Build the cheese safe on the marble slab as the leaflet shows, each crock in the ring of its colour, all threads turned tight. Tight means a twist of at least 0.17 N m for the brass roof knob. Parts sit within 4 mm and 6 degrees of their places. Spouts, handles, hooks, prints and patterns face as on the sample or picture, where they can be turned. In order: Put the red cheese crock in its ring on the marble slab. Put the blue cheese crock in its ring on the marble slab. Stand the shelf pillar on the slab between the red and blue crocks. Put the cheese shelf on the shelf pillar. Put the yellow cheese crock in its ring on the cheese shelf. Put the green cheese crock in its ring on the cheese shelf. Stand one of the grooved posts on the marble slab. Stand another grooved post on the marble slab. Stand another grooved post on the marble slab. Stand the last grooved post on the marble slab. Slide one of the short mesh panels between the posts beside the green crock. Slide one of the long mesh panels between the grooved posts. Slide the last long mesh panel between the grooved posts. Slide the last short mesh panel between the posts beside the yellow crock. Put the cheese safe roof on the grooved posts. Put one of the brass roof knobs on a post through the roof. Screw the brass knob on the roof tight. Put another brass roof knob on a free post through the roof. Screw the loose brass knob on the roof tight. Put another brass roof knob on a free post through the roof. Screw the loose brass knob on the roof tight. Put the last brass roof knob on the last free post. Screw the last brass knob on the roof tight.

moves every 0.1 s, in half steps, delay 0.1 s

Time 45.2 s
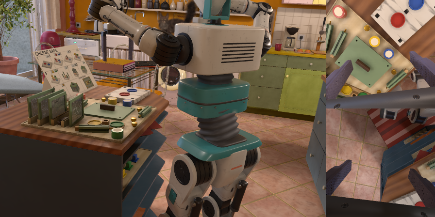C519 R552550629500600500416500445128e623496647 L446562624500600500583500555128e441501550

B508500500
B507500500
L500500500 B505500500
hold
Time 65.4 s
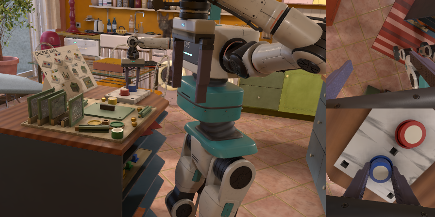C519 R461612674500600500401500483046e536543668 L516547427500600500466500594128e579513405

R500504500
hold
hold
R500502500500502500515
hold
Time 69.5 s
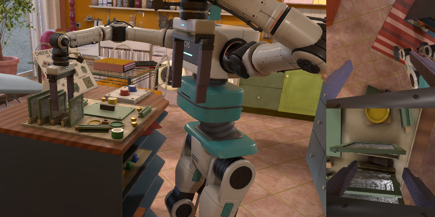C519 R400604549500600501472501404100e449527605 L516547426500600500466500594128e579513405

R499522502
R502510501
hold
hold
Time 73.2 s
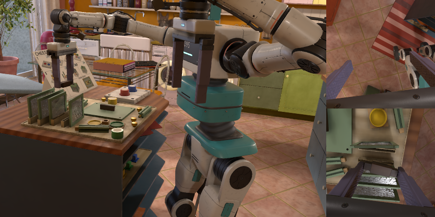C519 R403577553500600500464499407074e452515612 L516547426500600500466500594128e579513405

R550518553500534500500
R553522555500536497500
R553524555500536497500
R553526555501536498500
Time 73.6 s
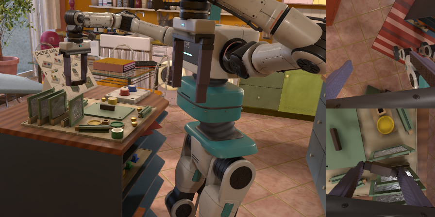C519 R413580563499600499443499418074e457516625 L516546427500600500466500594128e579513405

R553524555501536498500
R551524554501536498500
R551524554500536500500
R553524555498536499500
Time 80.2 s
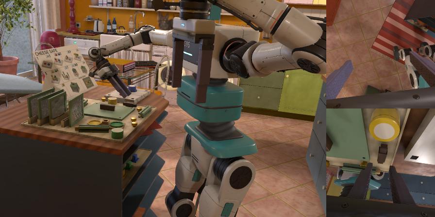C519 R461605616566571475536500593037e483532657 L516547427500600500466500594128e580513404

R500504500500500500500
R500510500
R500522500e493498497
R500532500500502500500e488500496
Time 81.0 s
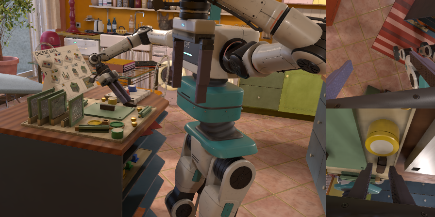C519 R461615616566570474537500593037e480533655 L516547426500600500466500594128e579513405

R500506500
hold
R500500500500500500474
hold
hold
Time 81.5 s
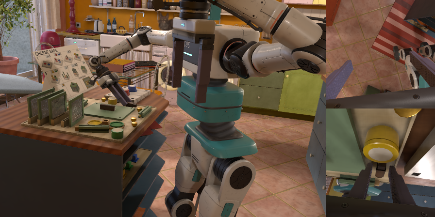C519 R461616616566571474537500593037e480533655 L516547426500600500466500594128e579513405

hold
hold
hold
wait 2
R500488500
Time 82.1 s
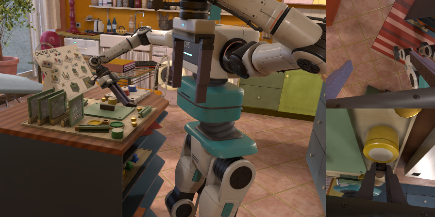C519 R461616616566571474537500593020e480533655 L516547426500600500466500594128e579513405

R500476500
R500460503497498503500
R501450506495496503500
R500454510489494507500
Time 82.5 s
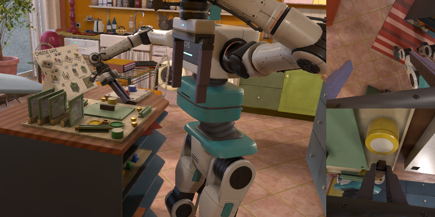C519 R461609617565571474536502593020e483532658 L516547426500600500466500594128e579513405

R500464516483492512500
R499476520476490517500
R498486524474488520500
R498490524474488520500
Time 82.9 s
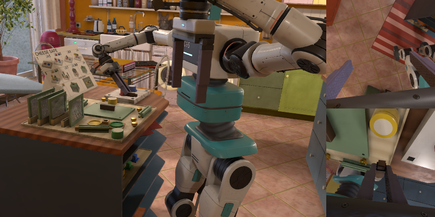C519 R461602620559574467528519594020e492532662 L516547426500600500466500594128e579513405

R498490524475486521500
R497490526476486524500
R499490527476486524500
R499492527478486524500
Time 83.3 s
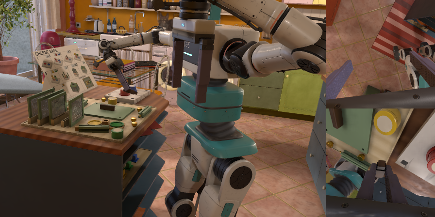C519 R460600626549576458513541590020e501534666 L516547426500600500466500594128e579513405

R498492524480486525500
R498490524479486526500e539518509
R499490527479486526500
R497490526480486528500
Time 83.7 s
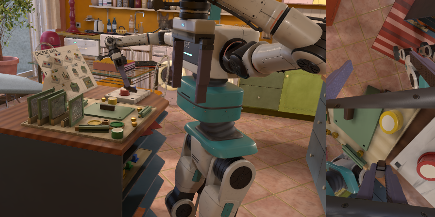C519 R460598632539578450494556582020e509537668 L516547426500600500466500594128e579513405

R497490526483486527500
R499490527485486529500
R499488527486484530500
R499490527488484531500
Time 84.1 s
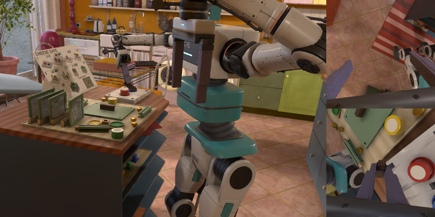C519 R460596638527578444471562573020e517539669 L516547426500600500466500594128e579513405

R496490527488486531500
R496490527488486531500e527504501
R497488526489486532500e526492503
R499488527492486532500e527496501
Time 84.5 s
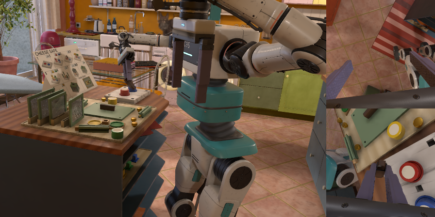C519 R459593644514578439448559562020e523540669 L516547427500600500466500594128e579513405

R497490529494486533500e526504500
R496490527494486533500e521510499
R497488529495486532500
R497488529496486533500
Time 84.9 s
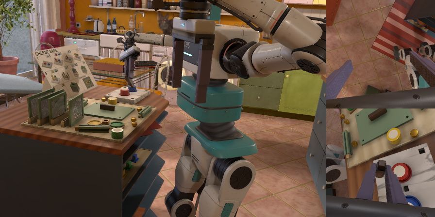C519 R458591650501576435429546553020e529542669 L516546427500600500466500594128e579513405

R497490529498486534500e524496499
R497490529501486534500
R497488529501488534500
R497488529501488534500
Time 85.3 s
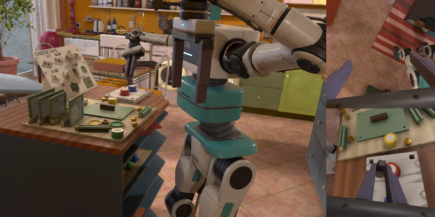C519 R458589656490575435415528545020e533542669 L516547427500600500466500594128e579513405

R497494529502488532500
R497510523503490525500
R497528516502492520500
R500544510502496514500
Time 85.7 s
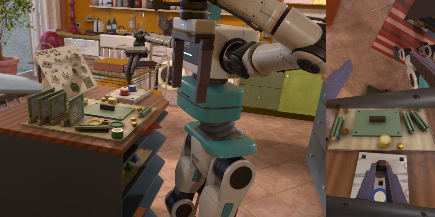C519 R457588662478572434407506537020e536545668 L516547426500600500466500594128e579513405

R501554506e504522495
R499546502
R500532500
R500516500
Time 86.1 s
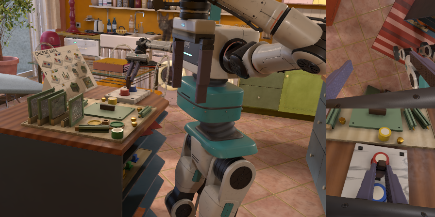C519 R457599664475571434407500536020e537549667 L516547427500600500466500594128e579513405

hold
hold
R500502500500498500500
R500506500
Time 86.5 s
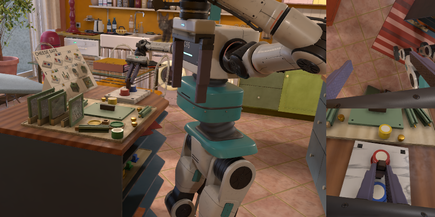C519 R457601664475571434406500535020e537550667 L516547426500600500466500594128e579513405

R500510500
R500512500
R500514500
R500516500501500498500
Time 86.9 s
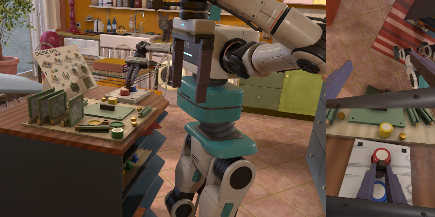C519 R457603664475571434406500535020e536550667 L516547426500600500466500594128e579513405

R500520503
R502526504503500497500
R502526504
R502524504
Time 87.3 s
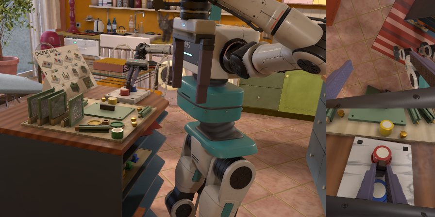C519 R457605664476571433406501535020e535550667 L516547426500600500466500594128e579513405

R502518504
hold
hold
R502516504505502497500
R502518504
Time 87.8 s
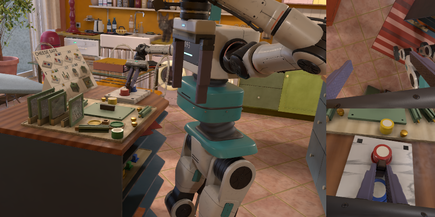C519 R457606664476571433406501535020e535550667 L516547426500600500466500594128e579513405

R503520505505502497500
R503522505
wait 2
R503512503504500498500
R500502500500500500511
R500500500
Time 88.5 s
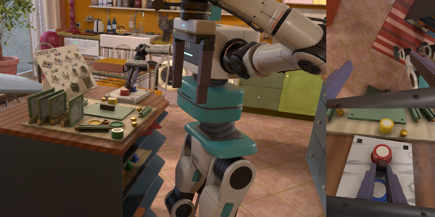C519 R457606664476571434406501535020e535550667 L516547426500600500466500594128e579513405

hold
hold
hold
hold
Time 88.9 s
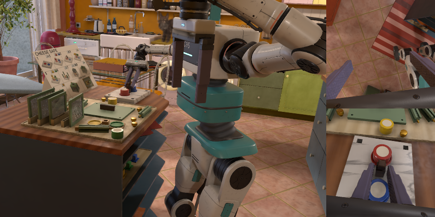C519 R457606664476571434406501535031e536550667 L516546426500600500466500594128e579513405

R502498501
R502490507
R504480511e497500500
R506464512e499496502
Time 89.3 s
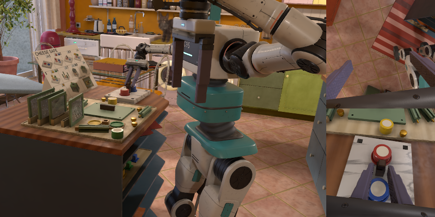C519 R458604665476571434406501535031e535550667 L516546426500600500466500594128e579513405

R505452509501504498500e505488504
R502456488504508495500
R497468459505514491500
R491484431507520488500
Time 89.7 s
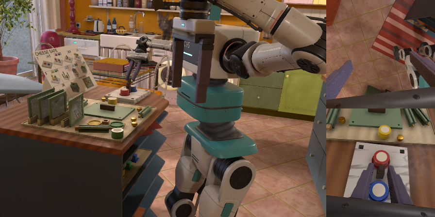C519 R458595662475574437409503541031e540548667 L516547427500600500466500594128e579513405

R488500410508526486512e547498489
R486510399510528485500e539498490
R486512399510528485500e521486496
R485512398510528485500e506480502
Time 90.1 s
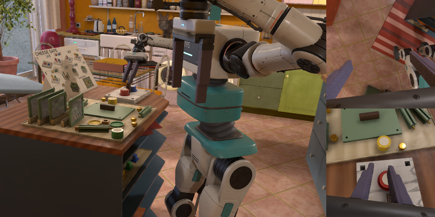C519 R455596644472581448418509557031e547547665 L516547426500600500466500594128e579513405

R486512396509530482500e488476508
R488512398509530482500e469474513
R488512398510530485500e445474514
R488512398510530485500e422474517
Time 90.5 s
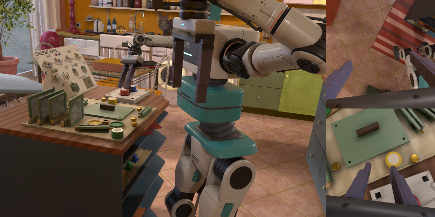C519 R452598621473588461435513575043e545541667 L516546426500600500466500594128e579513405

R489510396508530483500e392472513
R489510396509530482500e367478506
R489510399511530483500
R489510399510530485500
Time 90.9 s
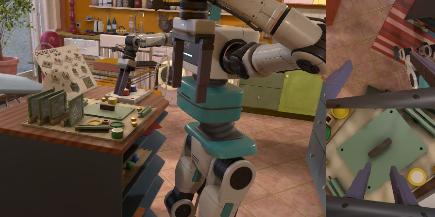C519 R449601595478595477457512589043e512534669 L516547427500600500466500594128e579513405

R490512397508530483500
R490512397509530482500e338480421
R490510397511530483500e349478401
R490508394510530485500e367480385
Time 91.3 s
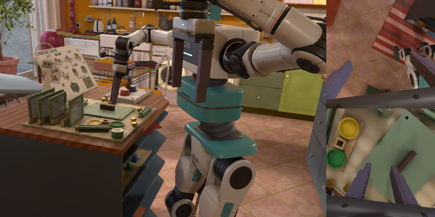C519 R447604572487599489480508598043e476530652 L516546427500600500466500594128e579513405

R492508396510528485500
R493508404510526485500
R495508417508522486500
R496504438505516491500
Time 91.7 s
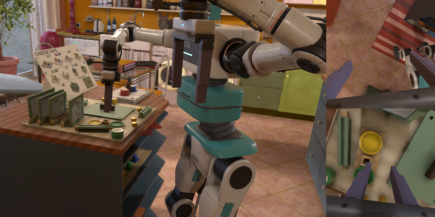C519 R445606551498600499501501600043e456528626 L516547426500600500466500594128e579513405

R497502462501510496500
R498502483500506497500
hold
hold
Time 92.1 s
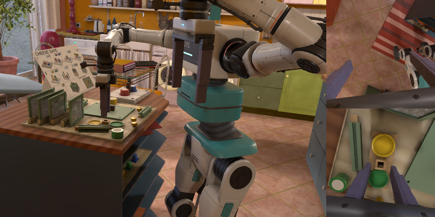C519 R445606546500600500506500600043e453529620 L516547427500600500466500594128e579513405

hold
R500504500
R500510500
R500522500502498501500
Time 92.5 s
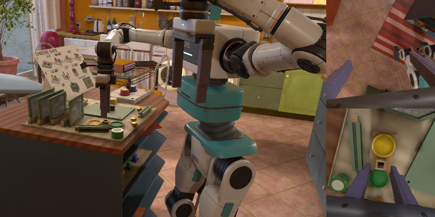C519 R445607546500600500506500600043e453529620 L516547426500600500466500594128e579513405

R500532500
R500536500
R500536500
R500526500e498502499
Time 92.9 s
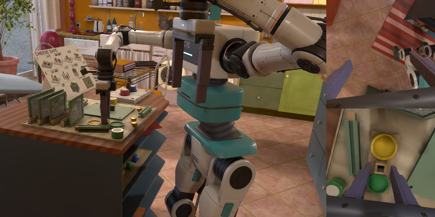C519 R445615546500600501505499600043e453533619 L516547427500600500466500594128e579513405

R500516500
hold
hold
R500500500497500500474
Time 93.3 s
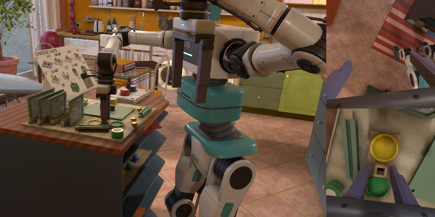C519 R445617546500600501505499600043e452532619 L516547426500600500466500594128e579513405

hold
R500500500500500500500
hold
hold
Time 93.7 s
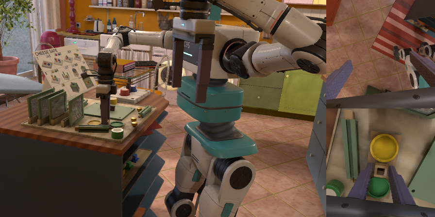C519 R445617546500600500505500600027e453533619 L516547427500600500466500594128e579513405

hold
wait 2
R500488500
R500474503
R501460511500496500500
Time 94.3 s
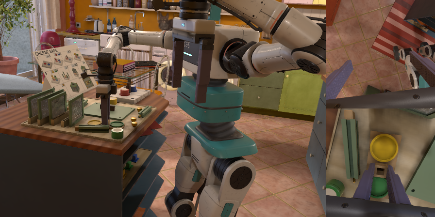C519 R445615546500600500505500600026e453531620 L516547426500600500466500594128e579513405

R501452524500492500500
R505456548500486500500
R508464573501478498500
R508476592501472498500
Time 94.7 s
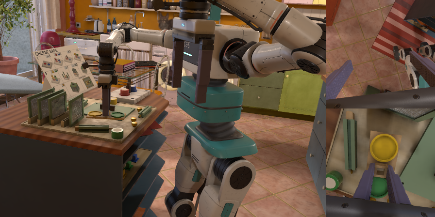C519 R446605554499600499496501600026e458528631 L516547426500600500466500594128e579513405

R510484603500468500500
R511486607500466500500
R510486608503466500500
R510488608503466500500
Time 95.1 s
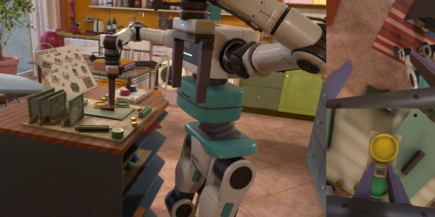C519 R448601577499600499472501596026e475529651 L516547427500600500466500594128e579513405

R511488607503466500500
R511488607501466498500
R510486608501466498500
R510486608503466500500
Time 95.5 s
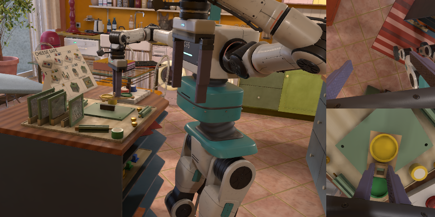C519 R450599601500600499448501586026e497532664 L516547427500600500466500594128e579513405

R510488608502466501500e594518527
R510488608502466501500e585520519
R511488607501466498500e577520513
R511488607501466498500e566516507
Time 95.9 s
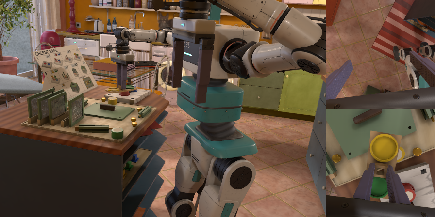C519 R453596625499600499428500569026e517536669 L516547427500600500466500594128e579513405

R509486607503466500500e554512503
R510486608503466500500e550508502
R510490603502468501500e537506499
R510498590503472500500e527508499
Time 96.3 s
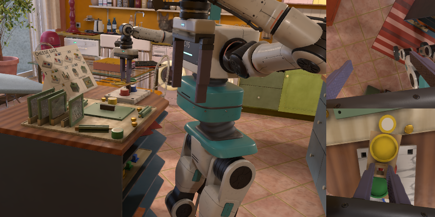C519 R456593649500600499413500549026e528539670 L516547427500600500466500594128e579513405

R505504571503478500500
R503510544503486500500
R501512521502492501500
R499508507
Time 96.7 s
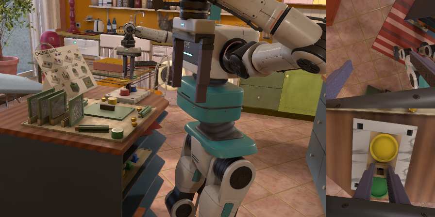C519 R457594663500600500407500536026e531539669 L516547427500600500466500594128e579513405

hold
hold
R501502498
R501506498
R500510500498498499500
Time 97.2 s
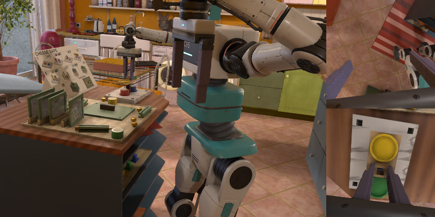C519 R457596663500600500406500535026e531539669 L516547426500600500466500594128e579513405

R500512500
R498514499
R500516500
R500518500
